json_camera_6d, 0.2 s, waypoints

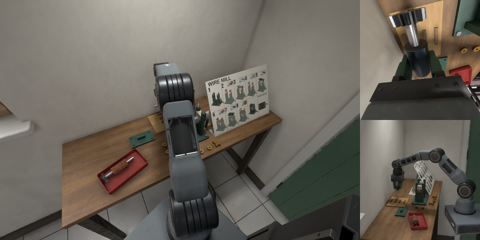R -83 -95 853, 0 70 71, 46 63 -62, 39. Base. Head -45 46. Camera 1443, 0 -70 -72
{"arm": {"position": [-0.083, -0.095, 0.853], "rotation": [0.886, -0.332, 0.323, 0.463, 0.631, -0.622], "gripper": 0.039}, "base": [0.000, 0.000, 0.000], "head": [-0.790, 0.801]}

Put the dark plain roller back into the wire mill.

{"arm": {"position": [-0.057, -0.111, 0.801], "rotation": [0.886, -0.334, 0.321, 0.463, 0.632, -0.621], "gripper": 0.000}, "base": [0.000, 0.000, 0.000], "head": [-0.789, 0.801]}
